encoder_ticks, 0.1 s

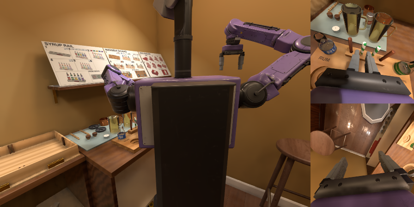R joints 163 59 56 101 13 -153 103, 379 -313 424, 0 0 -100, 0 100 0, 94. L joints 117 31 48 133 -60 -133 31, 393 253 99, 35 73 -59, 90 -43 -1, 21. Torso joints 755. Base. Camera -479 62 428, 97 8 -23, 7 -100 -4
3906,2724,2680,3196,2201,312,3222,94,3374,2398,2589,3563,1371,529,2402,21,755,0,0,2048

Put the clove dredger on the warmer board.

3903,2724,2683,3199,2197,316,3222,94,3419,2562,2674,3585,1407,541,2258,30,756,0,0,2048
